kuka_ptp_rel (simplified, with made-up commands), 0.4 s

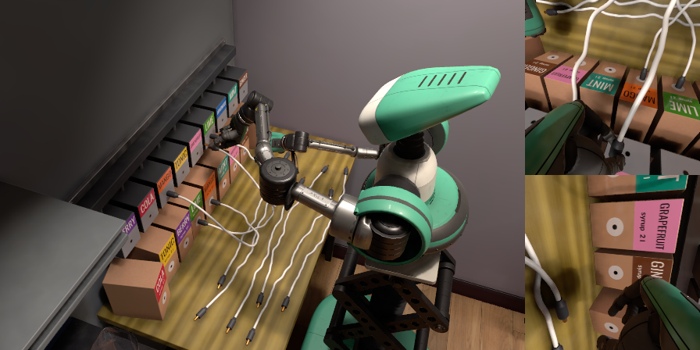R joints 8 32 -13 111 -12 -69 -8, 515 -364 89, 17 -72 -68, 96 27 -4, 16, tips 15 25 124, 15 69 125, 6 44 75, -10 40 66, -22 39 60. L joints 96 -7 -87 59 53 -84 -60, 620 -69 293, 74 56 -36, 0 55 84, 4, tips 15 -34 124, 15 -60 125, 6 -45 62, -10 -44 55, -22 -42 50. Torso joints 274. Base. Camera 45 981 1264, 27 -68 -68, -93 -36 0

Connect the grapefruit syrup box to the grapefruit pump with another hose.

R: PTP_REL {A1 1.77, A2 -4.53, A3 -1.12, A4 -3.37, A5 -8.10, A6 -3.22, A7 6.40}
R: GRIP(16.4)
L: PTP_REL {A1 0.02, A2 -0.03, A3 -0.01, A4 0.06, A5 -0.01, A6 -0.06, A7 0.06}
L: GRIP(0.0)
L: SET_thumb({thumb_x -1.2, thumb_y -0.2, thumb_z 1.0})
L: SET_ring({ring_x 0.5, ring_y 1.0, ring_z 1.0})
